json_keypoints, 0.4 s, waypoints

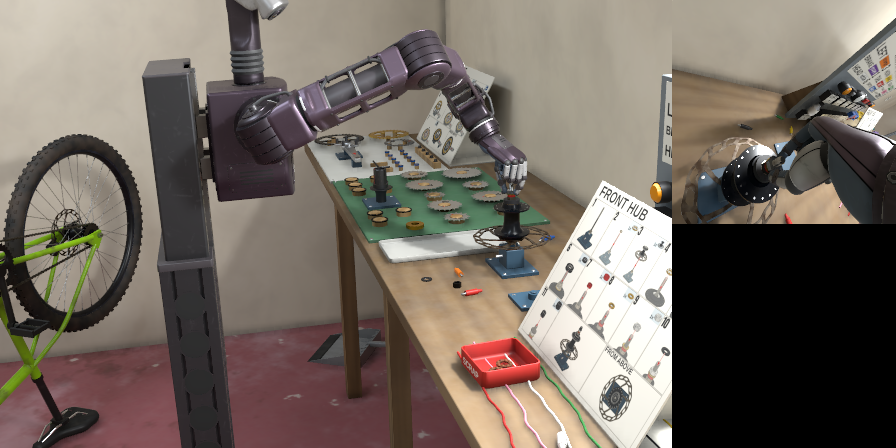R 562 -89 176, 0 0 -100, 65 -76 1, 6, tips 12 26 105, 13 52 105, 5 38 53, -8 36 47, -18 35 43. Base. Camera -21 -1746 673, 12 94 -30, 99 -15 -6
{"arm": {"points": [562.0, -88.9, 296.2, 553.8, -79.3, 176.1, 570.9, -99.5, 176.2], "thumb": [12.2, 25.7, 104.7], "index": [13.4, 51.6, 105.2], "middle": [5.3, 37.9, 52.8], "ring": [-8.4, 35.6, 47.2], "little": [-18.4, 34.9, 43.0]}, "base": [0.0, 0.0, 0.000]}

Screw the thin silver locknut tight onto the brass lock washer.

{"arm": {"points": [563.3, -87.4, 295.3, 551.6, -74.2, 175.2, 574.8, -101.6, 175.3], "thumb": [12.0, 19.9, 104.4], "index": [13.0, 57.7, 105.0], "middle": [5.3, 37.9, 58.1], "ring": [-8.4, 34.6, 52.4], "little": [-18.4, 33.9, 46.1]}, "base": [0.1, 0.2, 0.001]}
